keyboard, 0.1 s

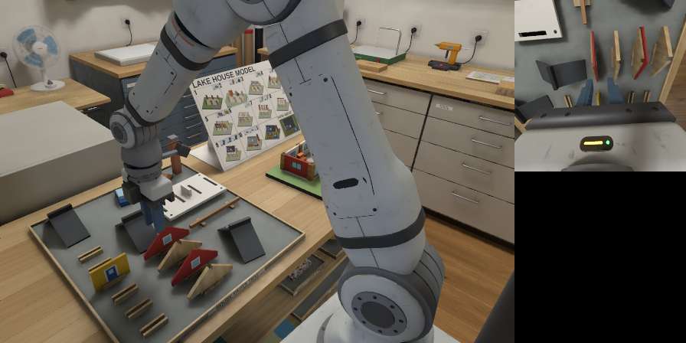R -215 478 574, 0 100 0, 74 0 -68, 26. Base. Camera 585, 0 52 85, 100 -1 0

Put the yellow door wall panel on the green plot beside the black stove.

> a18 f1 s16 e1
